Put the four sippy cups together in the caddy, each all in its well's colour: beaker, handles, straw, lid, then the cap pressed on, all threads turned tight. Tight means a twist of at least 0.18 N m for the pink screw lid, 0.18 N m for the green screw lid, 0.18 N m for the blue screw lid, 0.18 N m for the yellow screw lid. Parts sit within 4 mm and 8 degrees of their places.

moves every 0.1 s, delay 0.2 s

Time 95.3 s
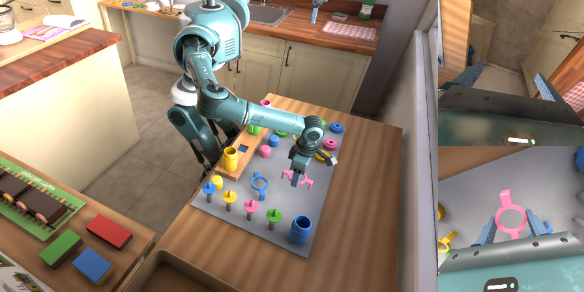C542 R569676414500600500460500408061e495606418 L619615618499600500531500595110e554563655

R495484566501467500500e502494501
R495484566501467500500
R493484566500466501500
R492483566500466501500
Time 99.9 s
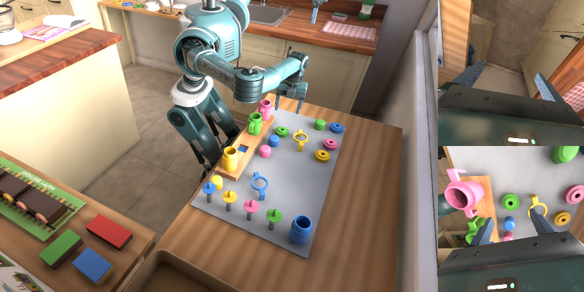C542 R575665483499600501597501476076e522602430 L619615618499600500531501595110e553565655

R525537473499493499500
R514533485
R506523494500498500500
R502512499
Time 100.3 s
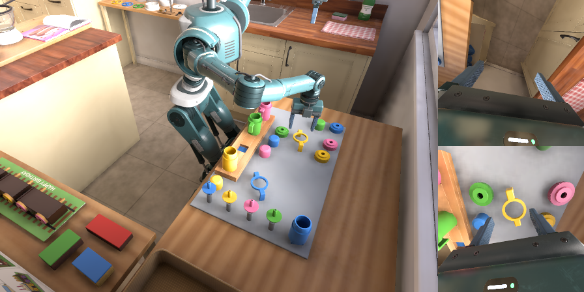C542 R586679471499600500599501485076e524609431 L619615618500600500531500595110e553564655

hold
hold
hold
hold
R499507500
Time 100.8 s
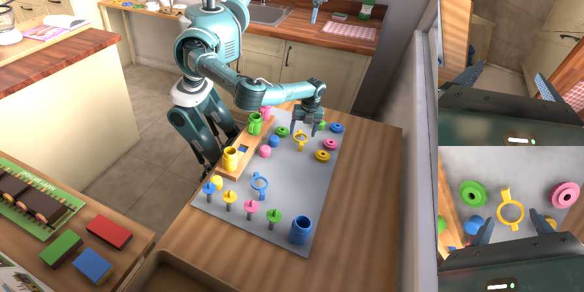C542 R586681471500600501599501485076e524610431 L619615618499600500531500595110e553565655

R499514501
R499517501
R500515500500500499480
R500510500
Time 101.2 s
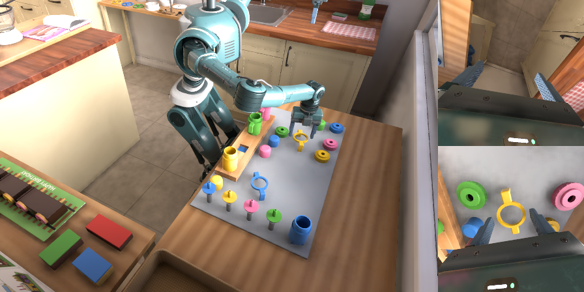C542 R586686471499600501599501485076e524612432 L619615618499600500531500595110e553565655

hold
R500501500
hold
hold
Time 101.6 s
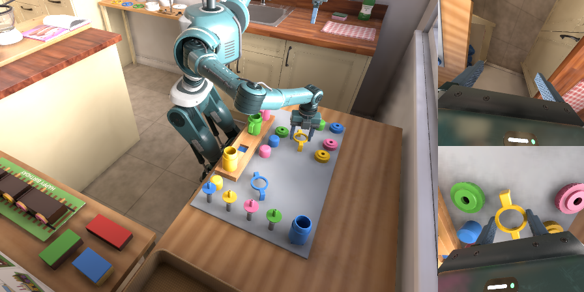C542 R586688471500600501599500485061e524613432 L619615618500600500531500595110e553565655

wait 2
R499492499
R497482497
R487471487500501500500
R474466476500503500500
R461469466500505500500e454483474
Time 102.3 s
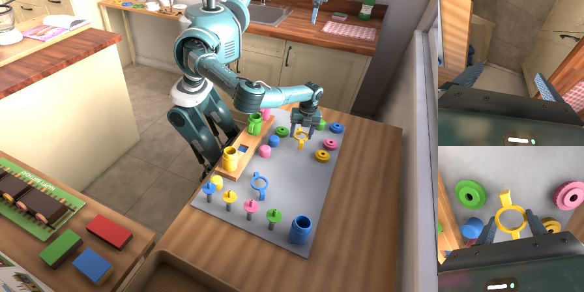C542 R584682469500600501599500485061e521610429 L619615618499600500531501595110e553565655

R454475463500506500500e446487476
R450479462500506501500e440489479
R448480464500506501500
R446480466500507501500
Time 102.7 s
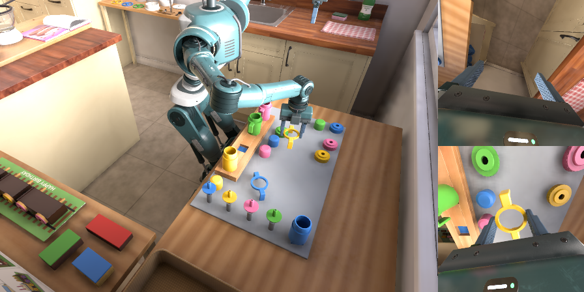C542 R566670454501600500597499477061e499605419 L619615618499600500531500595110e553564655

R444480468500507501500
R442481470500506501500
R441481473500506501500
R440485476500507501500
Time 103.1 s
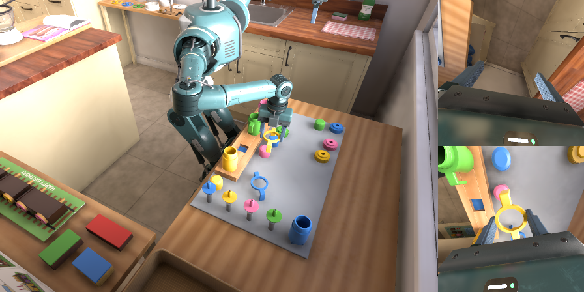C542 R543662441501600500595499468061e471605417 L619615618499600500531501595110e553564655

R439491478500507501500
R445503483500505501500
R453515487500504501500
R471520492e471506517
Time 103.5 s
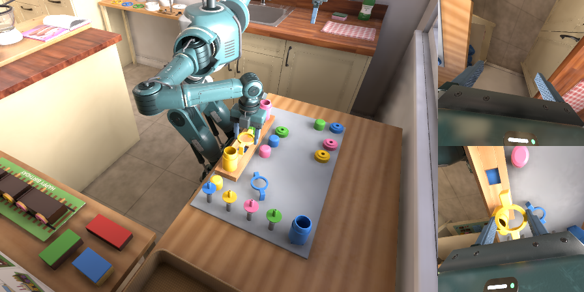C542 R519658432501600501592499460061e444609425 L619615618499600500531501595110e553564655

R487519496e485506509
R497512499e497502502
hold
hold
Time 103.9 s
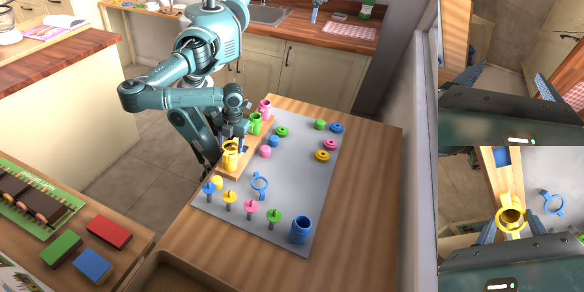C542 R511666430501600501591500458061e436610429 L619615618500600500531500595110e553564655

hold
R501504500
R501509500
R500515500
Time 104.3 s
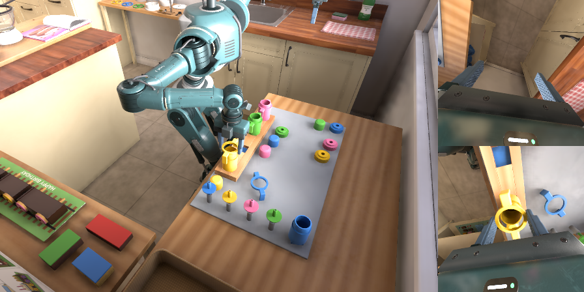C542 R512667430500600501591500458061e436610429 L619615618499600500531500595110e553564655

R500517500
R500515500
R500511500
hold
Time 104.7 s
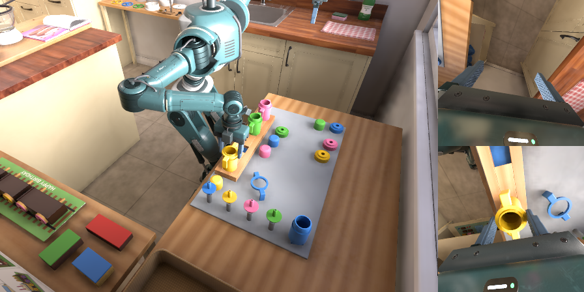C542 R512673430500600501591500458061e436610429 L619615618500600500531500595110e553564655

hold
hold
R500500500500500500515
hold
hold
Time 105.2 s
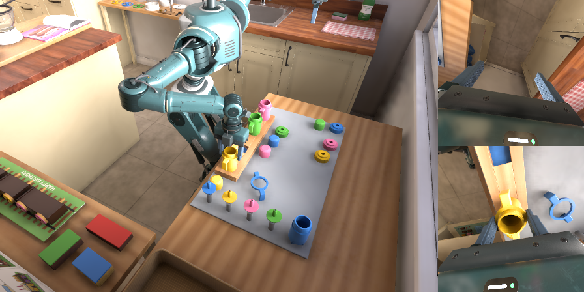C542 R512674430500600501591500458061e437609429 L619615618500600500531500595110e553564655

hold
hold
hold
R500493500
R500485498500500500460
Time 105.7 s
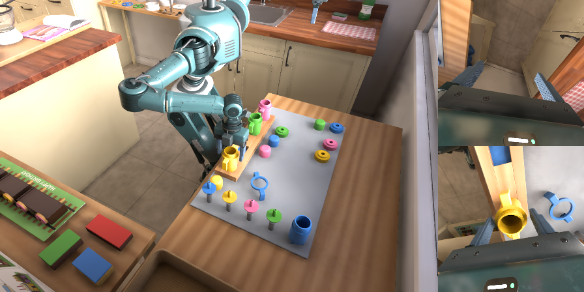C542 R512674430500600501591500458076e437609429 L619615618499600500531500595110e553564655

R500477489500500500460
R500473477500501500460
R499479461500502500462e502504499
R499488448500503500500e507503496
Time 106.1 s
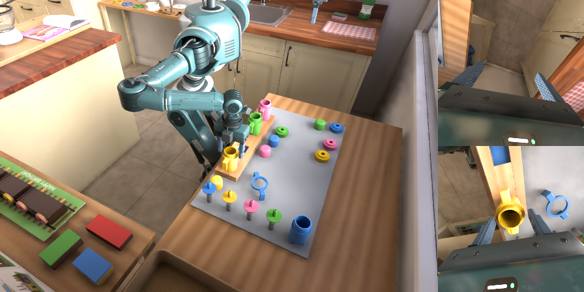C542 R512667427500600501591500458061e436609429 L619615618499600500531500595110e553564655

R498496441500503500500e510500494
R498499439500503500500e513497492
R498502442499503500500e516497491
R499505449499503500500
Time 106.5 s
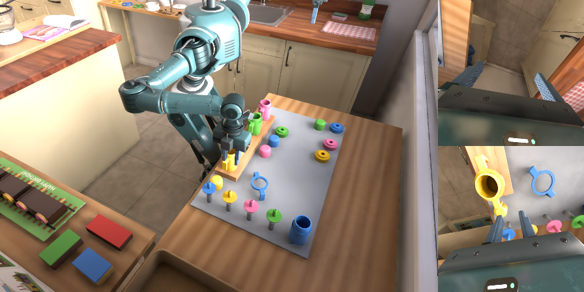C542 R511662406501600501589500455027e440610427 L619615618500600500531500595110e553564655

R499507463
R499509479
R500506491
hold
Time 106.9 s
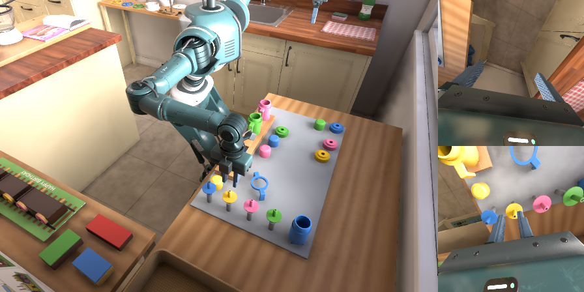C542 R511664387501600501588500452027e445609424 L619615618500600500531500595110e553564655

hold
hold
R500504500
R500509500
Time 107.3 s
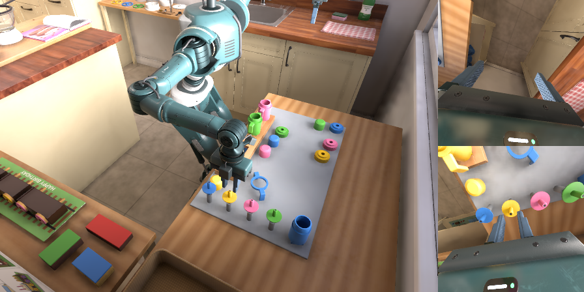C542 R511665386501600500588500452027e445609424 L619615618499600500531500595110e553564655

R500517500
R500521500
R500519500500500501500
R500512500500500501482
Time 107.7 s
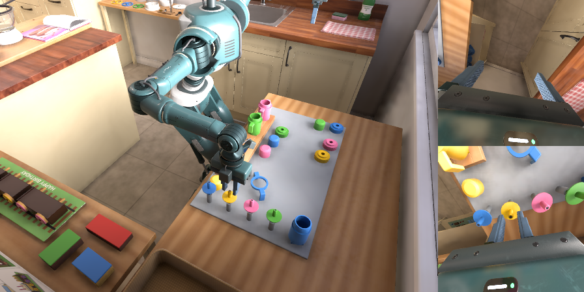C542 R511672386500600500588500452027e446608424 L619615618499600500531500595110e553564655

R500506500
R500503500
hold
hold
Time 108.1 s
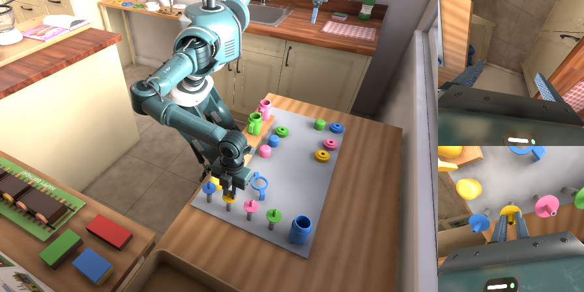C542 R511675386500600500588501452012e447608423 L619615618499600500531500595110e553564655

hold
R500500500500500499497
hold
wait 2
R500493499
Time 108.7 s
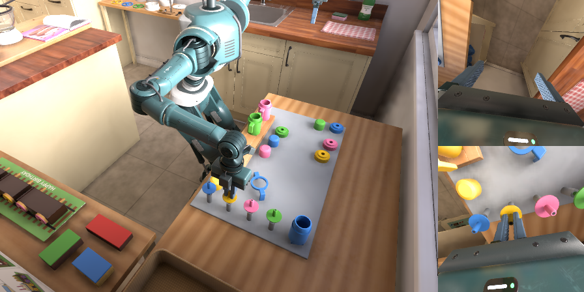C542 R511675386500600500588500452011e446608423 L619615618500600500531500595110e553564655

R500483499
R500470500
R500461504
R501460516e495503503
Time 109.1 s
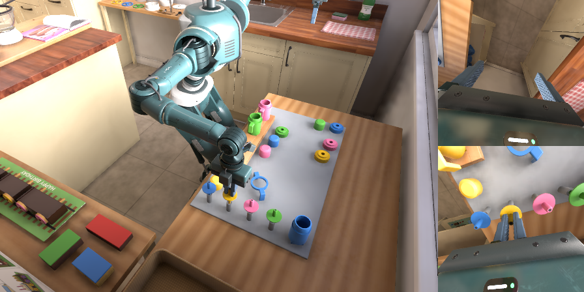C542 R511668386500600500588500452011e446608424 L619615618499600500531500595110e553564655

R501465530e490505505
R501469544e489506506
R501472554
R502473558
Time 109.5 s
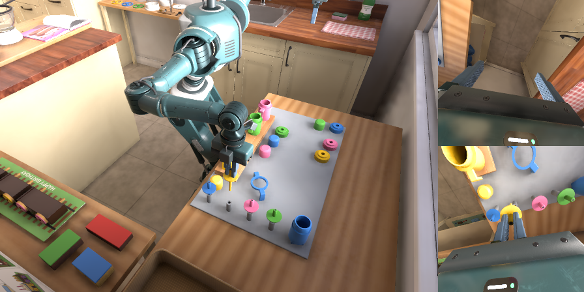C542 R511651400501600500588499452011e442610426 L619615618499600500531500595110e553564655

R501476558
R501483555
R501491549
R501501534
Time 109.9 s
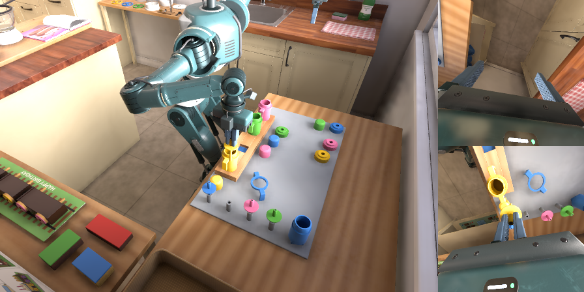C542 R511643420500600499588499452011e439610427 L619615618499600500531500595110e553564655

R501508519e499503501
R501509507
hold
hold
